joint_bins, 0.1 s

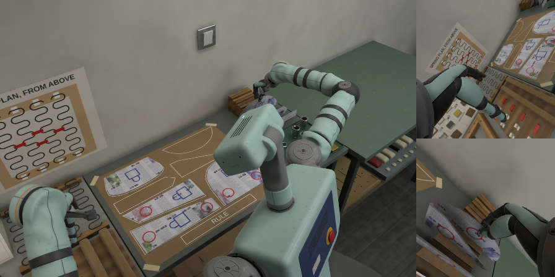R joints 106 122 -102 91 113 -52 26, 462 -636 913, 0 0 -100, 93 -36 0, 0, tips 13 35 105, 18 45 105, 3 45 106. L joints 104 102 -45 100 154 -106 29, 466 328 1142, 0 0 -100, -77 64 0, 81, tips 13 10 103, 18 -89 104, 3 -90 105. Torso joints 130. Base. Camera -69 554 1800, 43 -63 -65, -84 -54 -3

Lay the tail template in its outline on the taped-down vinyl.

131 126 133 128 136 120 121 1 128 128 128 128 128 128 128 127 127 128 128 128 128 128 128 128 255 128 128 128 128 128 128 128 128 128 128 128 128 128
